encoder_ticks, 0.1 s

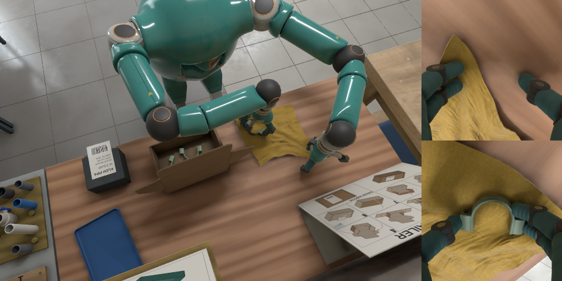R joints 129 26 -79 96 -84 86 59, 417 106 802, 2 1 -100, -78 -62 -2, 58, tips 0 -41 145, 12 28 145, -12 41 147. L joints 101 64 -54 87 -95 101 -5, 588 237 797, -1 1 -100, 64 -77 -1, 61, tips 0 39 145, 12 -38 147, -12 -41 147. Torso joints 306. Base. Camera 715 -180 1646, -33 13 -93, 33 94 1
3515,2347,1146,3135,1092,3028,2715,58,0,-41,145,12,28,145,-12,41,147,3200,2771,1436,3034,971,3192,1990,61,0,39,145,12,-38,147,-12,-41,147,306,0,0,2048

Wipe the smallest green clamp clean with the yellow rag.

3518,2373,1135,3199,1103,3019,2752,43,0,-5,136,12,11,141,-12,13,141,3177,2779,1437,3038,966,3165,1977,69,0,39,145,12,-45,148,-12,-47,148,305,0,0,2048
